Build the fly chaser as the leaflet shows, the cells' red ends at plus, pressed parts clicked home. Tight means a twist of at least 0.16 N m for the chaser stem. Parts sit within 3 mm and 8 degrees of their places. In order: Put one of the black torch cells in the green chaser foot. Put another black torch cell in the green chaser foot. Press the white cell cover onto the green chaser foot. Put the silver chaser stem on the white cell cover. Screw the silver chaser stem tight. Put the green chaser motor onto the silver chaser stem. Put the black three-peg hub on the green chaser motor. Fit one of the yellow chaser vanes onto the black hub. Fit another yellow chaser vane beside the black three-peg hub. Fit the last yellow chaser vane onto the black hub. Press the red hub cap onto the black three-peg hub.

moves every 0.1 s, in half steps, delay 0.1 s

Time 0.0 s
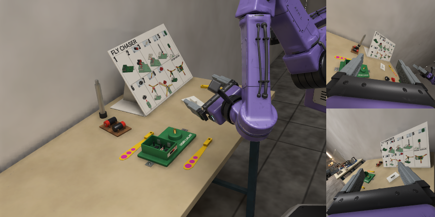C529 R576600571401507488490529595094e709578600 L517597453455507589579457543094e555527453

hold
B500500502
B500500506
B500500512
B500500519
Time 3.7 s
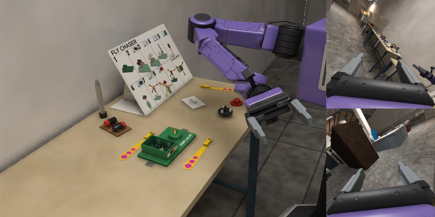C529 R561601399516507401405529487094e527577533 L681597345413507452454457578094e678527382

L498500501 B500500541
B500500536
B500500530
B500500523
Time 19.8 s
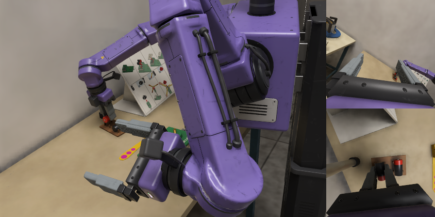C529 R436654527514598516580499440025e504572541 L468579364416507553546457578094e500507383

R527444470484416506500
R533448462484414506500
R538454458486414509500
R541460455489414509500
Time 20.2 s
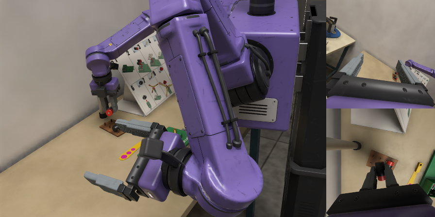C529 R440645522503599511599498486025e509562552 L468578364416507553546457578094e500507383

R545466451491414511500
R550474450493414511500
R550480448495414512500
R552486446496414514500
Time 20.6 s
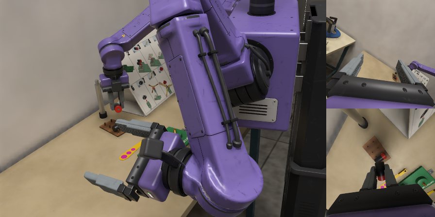C529 R449638513491600503589506544025e516555562 L468578364416507553546457578094e500507383

R553492442497414513500
R555500441499414511500
R555504441501414507500
R556508440502414506500
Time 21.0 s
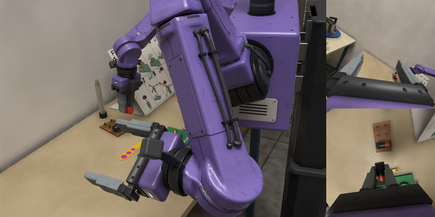C529 R458637503484599495554513583025e519553565 L468578364416507553546457578094e500507383

R558512438502414506500
R559514437502412506500
R559516437504412507500
R559518437504412507500
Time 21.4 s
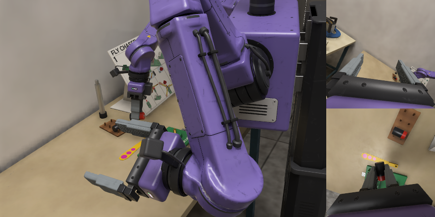C529 R468639492484598489503512599025e518553564 L468578364416507553546457578094e500507383

R559520437505414509500
R558522436503414510500
R556522440505418512500
R552524444505424512500
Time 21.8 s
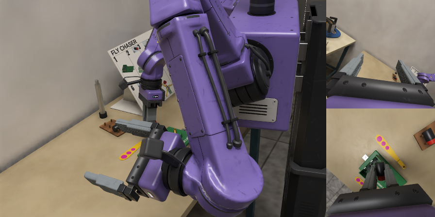C529 R479643481486598483451508587025e514553559 L468578364416507553546457578094e500507383

R545524451503434510500
R538524461502446509500
R523522475502462506500
R513520487501478504500
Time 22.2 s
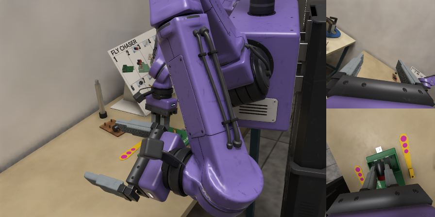C529 R487647472487597480421502561025e511554554 L468579364416507553545457578094e500507383

R505514496500490503500
hold
hold
R500500500
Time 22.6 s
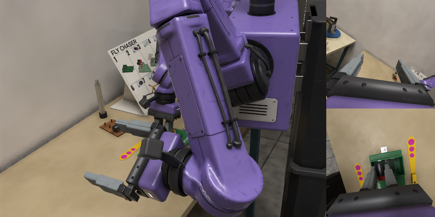C529 R487649471487597480417500556025e511555554 L468578364416507553546457578094e500507383

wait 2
R500504500
R501506502500498500500
R501510502
R501510502
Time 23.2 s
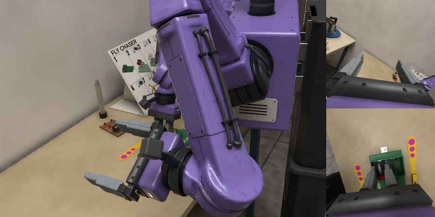C529 R488650471487597479417500556025e511555554 L468578364416507553546457578094e500507383

R501510502
R500510500
R500510500
R500510500
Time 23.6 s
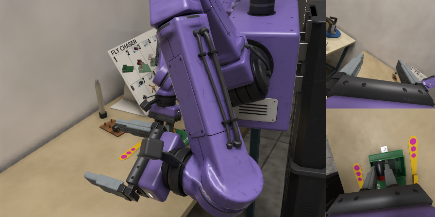C529 R488652471487597479417500555025e510556553 L468578364416507553546457578094e500507383

R500510500
R500510500
R500510500
R501510502
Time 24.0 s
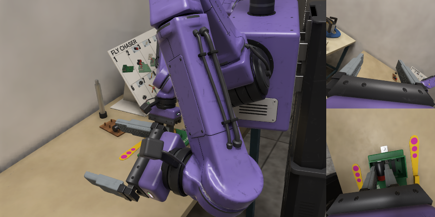C529 R488654471487597479417500555025e510558553 L468578364416507553546457578094e500507383

R501510502
R500510500
R500510500
R500512500
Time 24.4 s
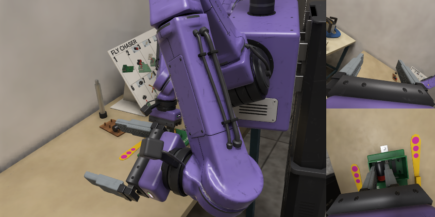C529 R488656471487597479417500555025e509559553 L468578364416507553546457578094e500507383

R500512500
R500514500
R500516500
R500518500
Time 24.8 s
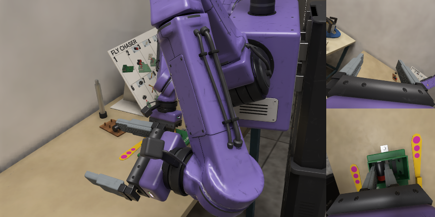C529 R488657471486597479417500555025e509560552 L468578364416507553546457578094e500507383

R500516500
R500516500
hold
hold
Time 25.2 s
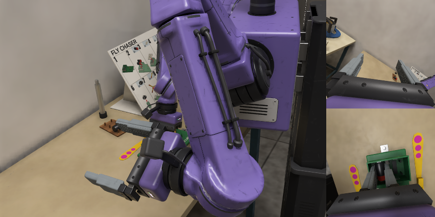C529 R488658471486597479417500555025e509560552 L468578364416507553546457578094e500507383

R500510500
R500506500
R500500500
R500496500
hold
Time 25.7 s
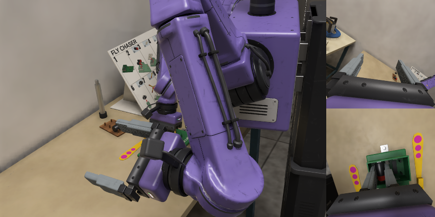C529 R488658471486597479417500555025e509560552 L468579364416507553546457578094e500508383

hold
hold
R500500500
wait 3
R500500500500500500510
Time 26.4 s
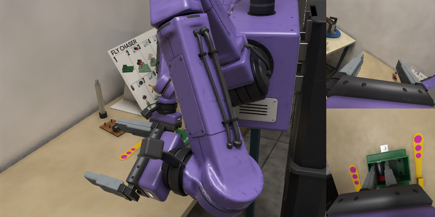C529 R488658471487597479417500555025e509560552 L468578364416507553546457578094e500507383

R500500500500500500506
hold
hold
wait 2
R500480500
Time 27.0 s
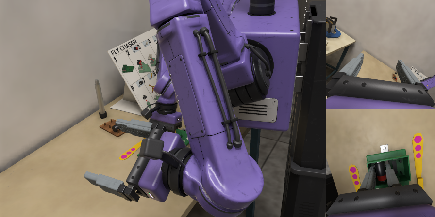C529 R488658471487597479417500555031e509560552 L468578364416507553546457578094e500507383

R498462501
R489446509500502500500
R477444525498504501504
R449452551497508503500
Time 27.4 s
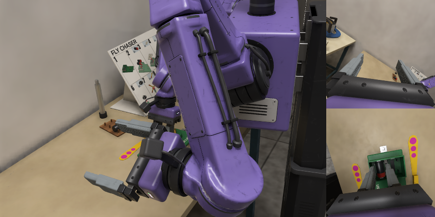C529 R487652472486597479417500556031e510557554 L468579364416507553546457578094e500507383

R424464577495510504505
R405476595495512504500
R400486605495514504504
R400498608495514504500
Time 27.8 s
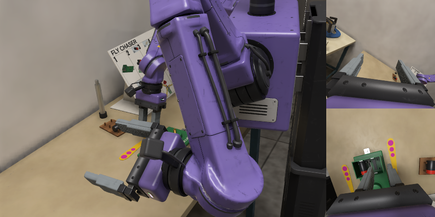C529 R473645485483596478420500561043e516554562 L468578364416507553546457578094e500507383

R400508608495512504500
R403512605495510504500
R409514600495510504500
R420516585497510505500
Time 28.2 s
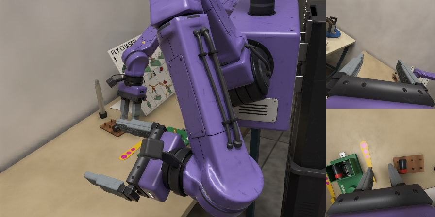C529 R456647504480595476425501566043e521557569 L468578364416507553546457578094e500507383

R436518570498508504500
R456518544
R475518526498502501500
R489514512
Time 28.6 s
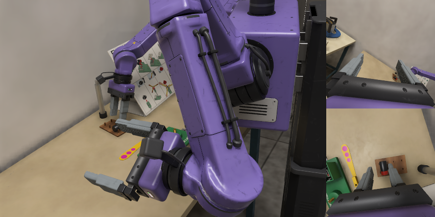C529 R445650516477594476428500569043e522562571 L468578364416507553546457578094e500507383

hold
hold
hold
R502512499501500502500
R502526499
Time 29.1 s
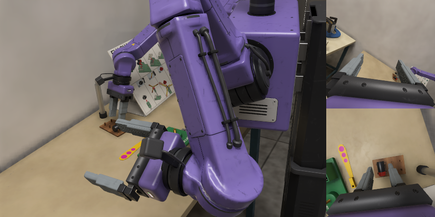C529 R444651517477594475428501569043e522564571 L468578364416507553546457578094e500507383

R502540499
R500544500
R500540500
R501532502
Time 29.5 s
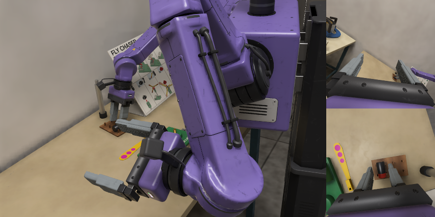C529 R444657516476594476428500569043e521567570 L468578364416507553546457578094e500507383

hold
hold
R500502500
R500500500500502500460
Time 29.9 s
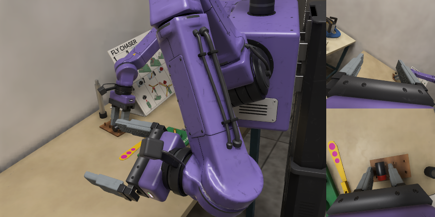C529 R444661517476594476428500569043e520569569 L468578364416507553546457578094e500507383

R500500500500502500460
R500500500500500500475
hold
hold
hold
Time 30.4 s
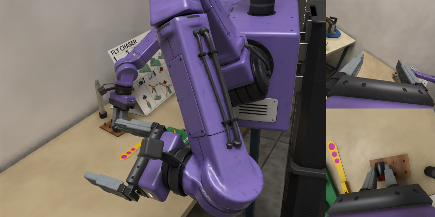C529 R444661517476594476428500570025e520569569 L468578364416507553546457578094e500507383

R500482500
R503466495
R521452475500496500500
R546450449500492500500
R569452424500486500500
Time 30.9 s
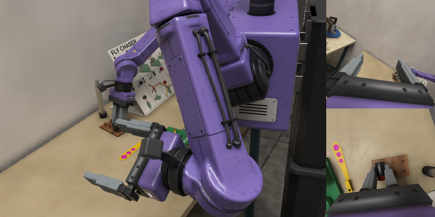C529 R445656515476594476428500569025e521566570 L468578364416507553546457578094e500507383

R583454407500484500500
R591458397499484498500
R592462395499486498500
R591476397499488498500
